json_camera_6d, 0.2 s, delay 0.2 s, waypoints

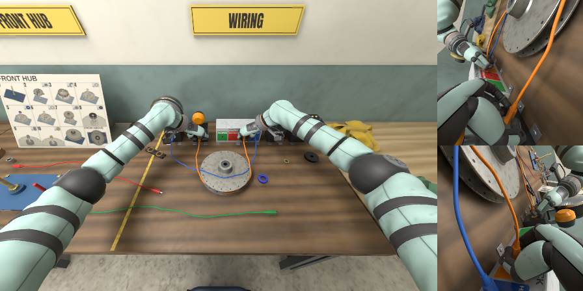R 114 -27 654, -1 39 92, -100 5 -3, 0, tips 23 45 86, 16 40 92, 5 36 57. L -85 -26 646, 0 39 92, -100 2 -1, 10, tips 15 -23 90, 15 -55 91, 6 -36 62. Base. Head 0 31. Camera 466, 0 -71 -70
{"right": {"position": [0.114, -0.027, 0.654], "rotation": [0.054, 0.918, -0.393, -0.999, 0.047, -0.026], "gripper": 0.000, "thumb": [0.023, 0.045, 0.086], "index": [0.016, 0.040, 0.092], "middle": [0.005, 0.036, 0.057]}, "left": {"position": [-0.085, -0.026, 0.646], "rotation": [0.024, 0.920, -0.392, -1.000, 0.022, -0.009], "gripper": 0.010, "thumb": [0.015, -0.023, 0.090], "index": [0.015, -0.055, 0.091], "middle": [0.006, -0.036, 0.062]}, "base": [0.000, 0.000, 0.000], "head": [0.001, 0.548]}

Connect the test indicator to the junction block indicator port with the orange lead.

{"right": {"position": [0.114, -0.030, 0.652], "rotation": [0.051, 0.913, -0.404, -0.999, 0.043, -0.029], "gripper": 0.000, "thumb": [0.015, 0.036, 0.091], "index": [0.016, 0.042, 0.092], "middle": [0.005, 0.037, 0.062]}, "left": {"position": [-0.086, -0.018, 0.641], "rotation": [-0.028, 0.919, -0.394, -1.000, -0.021, 0.021], "gripper": 0.010, "thumb": [0.015, -0.023, 0.091], "index": [0.015, -0.055, 0.091], "middle": [0.006, -0.037, 0.061]}, "base": [0.000, 0.000, 0.000], "head": [-0.001, 0.548]}
